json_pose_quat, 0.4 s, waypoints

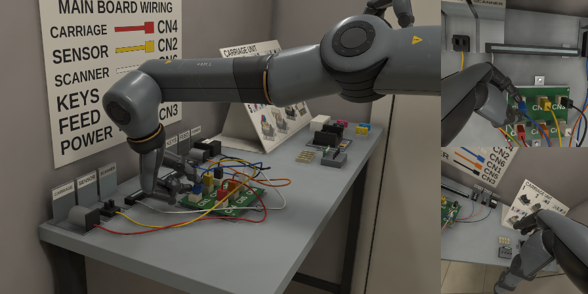R 505 11 309, 0 0 -100, 100 0 0, 96, tips 17 -13 122, 29 106 124, 6 107 125, -18 107 121. L 667 360 44, -26 -81 -53, -44 -39 81, 6, tips 14 -27 125, 24 -54 123, 6 -44 70, -13 -40 62. Base. Camera 39 828 378, 72 -62 -31, -65 -76 3
{"right": {"position": [0.505, 0.011, 0.309], "rotation": [0.001, -0.708, -0.707, 0.000], "gripper": 0.096, "thumb": [0.017, -0.013, 0.122], "index": [0.029, 0.106, 0.124], "middle": [0.006, 0.107, 0.125], "ring": [-0.018, 0.107, 0.121]}, "left": {"position": [0.667, 0.360, 0.044], "rotation": [0.486, 0.834, -0.263, -0.002], "gripper": 0.006, "thumb": [0.014, -0.027, 0.125], "index": [0.024, -0.054, 0.123], "middle": [0.006, -0.044, 0.070], "ring": [-0.013, -0.040, 0.062]}, "base": [0.000, 0.000, 0.000]}

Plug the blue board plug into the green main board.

{"right": {"position": [0.505, 0.012, 0.309]}, "left": {"position": [0.667, 0.360, 0.042], "rotation": [0.497, 0.830, -0.255, -0.012], "gripper": 0.000, "thumb": [0.016, -0.034, 0.124], "index": [0.024, -0.051, 0.123]}}
